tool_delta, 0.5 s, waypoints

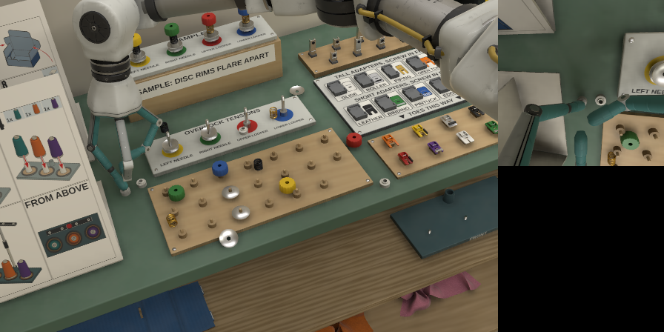R -282 719 706, -10 97 -22, 98 7 -17, 9, tips 0 1 199, 14 8 146, -14 8 146. Base. Camera 732, -6 70 71, 100 9 0

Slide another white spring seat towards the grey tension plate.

R500500500500500500499t500499500i500500500m500500500 B500500500
